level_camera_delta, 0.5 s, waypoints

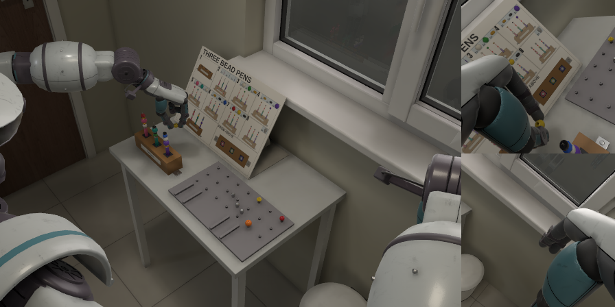R 346 649 507, -1 100 0, 64 1 77, 119, tips 21 -14 152, 30 130 154, 6 130 155. L -176 939 1187, 4 100 1, -98 4 -20, 2, tips 21 -42 153, 24 -72 155, 9 -55 79. Base. Camera 1823, 0 67 74, 100 0 0

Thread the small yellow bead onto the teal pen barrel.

R500499500500500499500 L423472527500495500498t501492497i501509497m500500500 B500500500
